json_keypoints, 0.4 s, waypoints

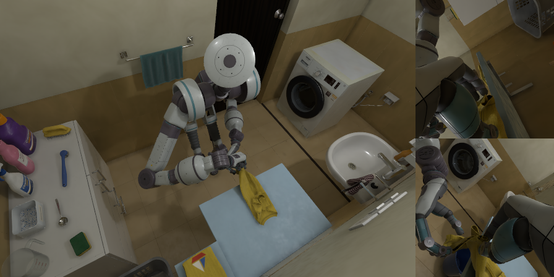R 478 -41 920, 25 20 -95, -19 97 15, 0, tips 22 55 152, 24 76 155, 9 56 78. L 442 4 802, 100 0 -6, 0 100 -2, 62, tips 21 -16 153, 30 -99 155, 6 -99 155. Base. Camera 864 -553 2055, -48 32 -82, 48 88 6
{"right": {"points": [448.1, -64.5, 1034.0, 480.2, -50.7, 918.8, 476.3, -31.3, 921.7], "thumb": [21.6, 54.9, 152.3], "index": [23.7, 75.7, 154.7], "middle": [8.7, 56.1, 78.5]}, "left": {"points": [321.8, 4.5, 809.2, 441.7, 44.9, 801.1, 441.5, -36.9, 802.7], "thumb": [21.4, -16.5, 153.3], "index": [29.8, -99.0, 154.8], "middle": [6.0, -98.6, 154.6]}, "base": [0.0, 0.0, 0.000]}

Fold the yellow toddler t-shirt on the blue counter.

{"right": {"points": [448.2, -64.6, 1033.8, 480.3, -50.7, 918.5, 476.4, -31.3, 921.5], "thumb": [24.1, 78.2, 142.0], "index": [28.3, 49.0, 144.3], "middle": [8.7, 56.1, 78.4]}, "left": {"points": [332.5, 5.0, 811.6, 452.5, 44.0, 803.4, 451.9, -36.2, 804.4], "thumb": [21.3, -17.3, 153.3], "index": [29.8, -98.2, 154.8], "middle": [5.9, -98.1, 154.6]}, "base": [0.0, 0.3, 0.000]}
